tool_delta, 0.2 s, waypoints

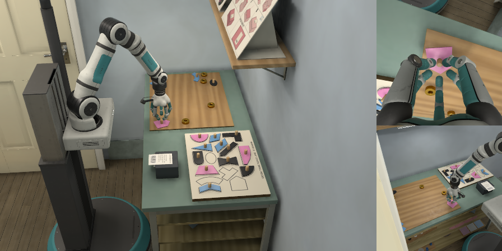R -161 1286 1800, 0 100 0, 56 0 83, 33, tips 0 -24 146, 23 -7 147, 15 20 147, -14 20 146, -23 -8 146. Base. Camera 1353, 0 60 80, 100 1 0

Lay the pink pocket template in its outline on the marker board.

R500500524500500500491t500504500i495501500m497496500r503496500l504501500
